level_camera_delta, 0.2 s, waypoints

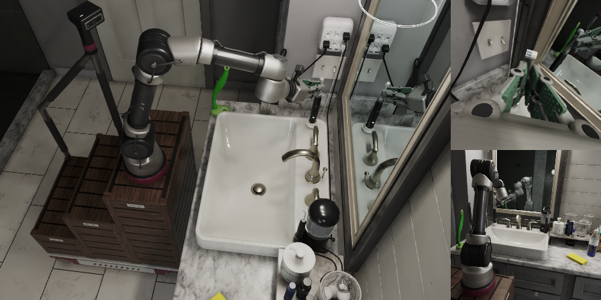R 316 1025 1051, 76 45 46, 51 1 -86, 8. Camera 2226, -1 80 60, 100 1 0

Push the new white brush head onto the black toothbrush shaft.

R500515500499500502492
